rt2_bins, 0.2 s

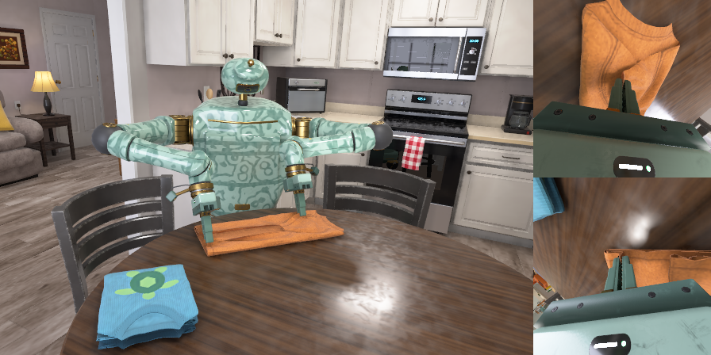R 539 -120 945, 48 14 -87, -83 -24 -50, 3. L 391 176 954, 40 12 -91, 87 25 42, 3. Base. Camera 1459 -98 1419, -94 14 -30, 13 99 4

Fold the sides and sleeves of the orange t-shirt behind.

0 128 128 128 128 128 128 255 126 127 127 128 128 128 245 128 128 128
